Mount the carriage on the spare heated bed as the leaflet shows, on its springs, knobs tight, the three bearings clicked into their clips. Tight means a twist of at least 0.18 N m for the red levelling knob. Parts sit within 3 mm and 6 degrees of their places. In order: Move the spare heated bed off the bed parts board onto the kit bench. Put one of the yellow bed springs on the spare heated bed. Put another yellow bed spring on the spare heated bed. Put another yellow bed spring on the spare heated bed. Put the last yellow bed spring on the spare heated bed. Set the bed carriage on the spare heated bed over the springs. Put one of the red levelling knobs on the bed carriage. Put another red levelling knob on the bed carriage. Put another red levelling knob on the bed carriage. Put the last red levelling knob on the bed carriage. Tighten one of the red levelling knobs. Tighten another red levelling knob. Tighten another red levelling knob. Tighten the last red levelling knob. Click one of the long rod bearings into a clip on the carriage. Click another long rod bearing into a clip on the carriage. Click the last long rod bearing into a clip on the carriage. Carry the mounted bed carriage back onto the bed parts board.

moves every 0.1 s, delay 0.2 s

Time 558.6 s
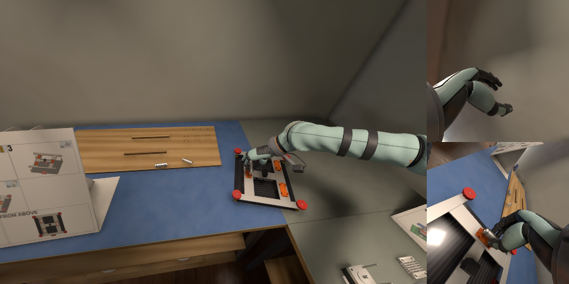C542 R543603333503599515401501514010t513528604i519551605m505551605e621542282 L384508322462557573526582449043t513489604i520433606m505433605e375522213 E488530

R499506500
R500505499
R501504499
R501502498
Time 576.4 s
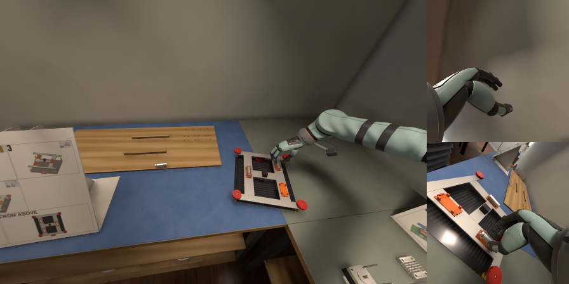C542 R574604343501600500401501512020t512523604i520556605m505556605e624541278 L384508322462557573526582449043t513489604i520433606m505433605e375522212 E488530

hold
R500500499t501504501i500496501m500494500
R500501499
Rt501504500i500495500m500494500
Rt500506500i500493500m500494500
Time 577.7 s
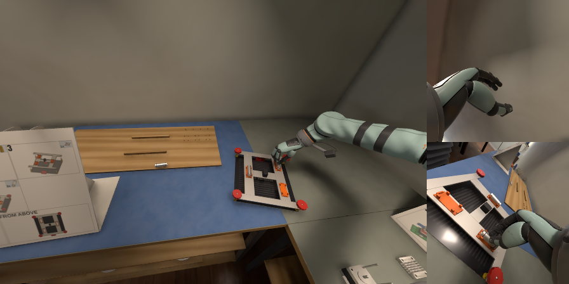C542 R574606343500600500401500512000t513534604i520542605m505542604e624542279 L384508322462557573526582449043t513489604i520433606m505433605e376522213 E488530

R501510499t501506498i500498499m500498500
R502511499
hold
R502511499
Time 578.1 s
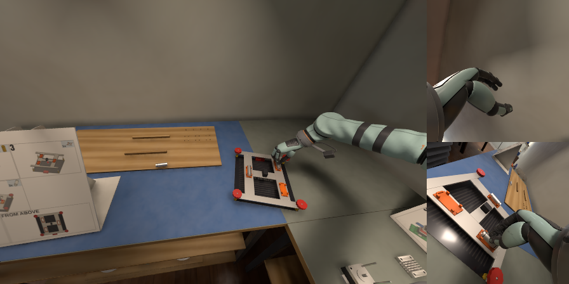C542 R574606344501600501401501512000t512534604i520541605m505541604e624542280 L384508322463557573527582449043t513489604i520433606m505433605e376522214 E488530

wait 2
R502503499t501505498i499500500m500500501
R499495499499500500500t501498500i500506501m500507502
R486486499500505500500t500490501i501513502m501514502
R469480498500510501500t500487501i501513501m500514501
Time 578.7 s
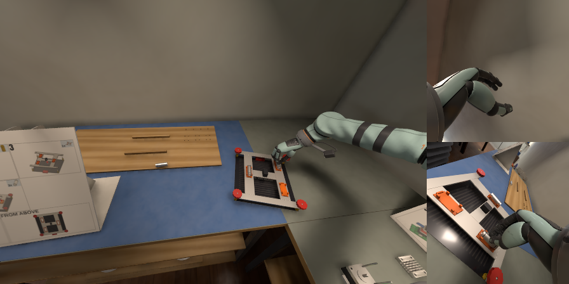C542 R574606344501600500401501512000t513534604i520542605m505542604e624542279 L384508322462557573526582449043t513489604i520433606m505433605e376522213 E488530

R452485497500514501500i500511500m500510500e492493511
R440493497500518500500t500494500e486495519
R435498498500519500500e480496525
R434500499501519500500i500501500m500501500
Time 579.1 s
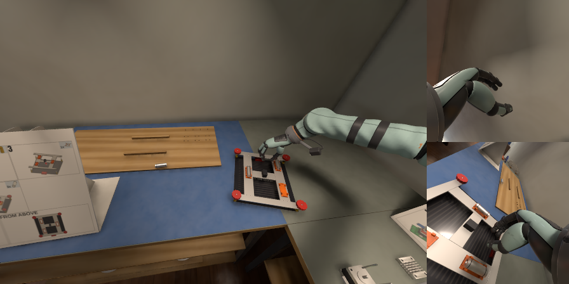C542 R558601344501600500404501529021t513523605i520556606m506556605e622540281 L384508322462557573526582449043t513489604i520433606m505433605e375523213 E488530

R435499500501520500500
R436498499501520501500
R435498498501519501500
R435499498501519500500
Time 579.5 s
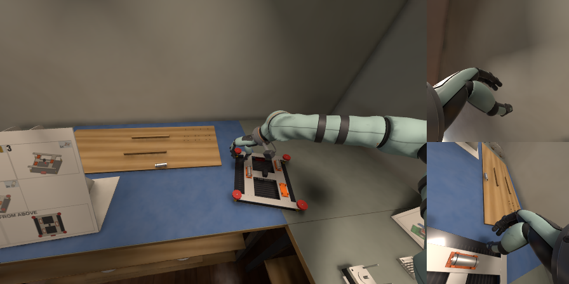C542 R530601343501600499417502556024t513521605i520558605m506557605e611537292 L384508322462557573526582449043t513489604i520433606m505433605e376522212 E488530

R435499499501520500500
R435499499502520501500
R435499499502520500500
R436499499501520500500
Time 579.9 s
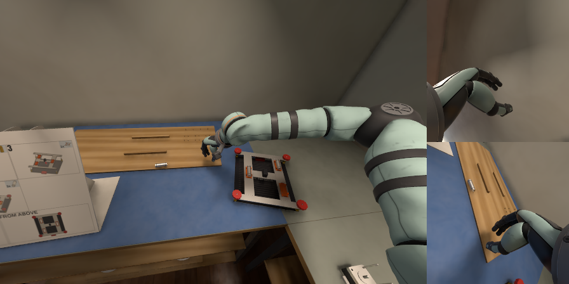C542 R501601343501600499437502577024t513521605i520558605m506557605e589537306 L384508322462557573526582449043t513489604i520433606m505433605e376522212 E488530

R436499499501520500500e423500504
R437500499502519500500e422501495
R443506498502518500500
R454513498501515501500
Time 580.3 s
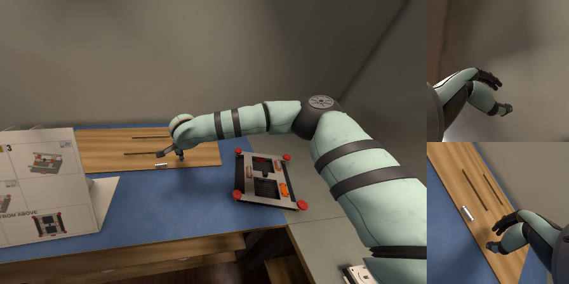C542 R473601343501600499462502593024t513521605i520558605m506557605e558537312 L384508321462557573526582449043t513489604i520433606m505433605e376522212 E488530

R474517499501509501500
R492516499
R500509500
hold
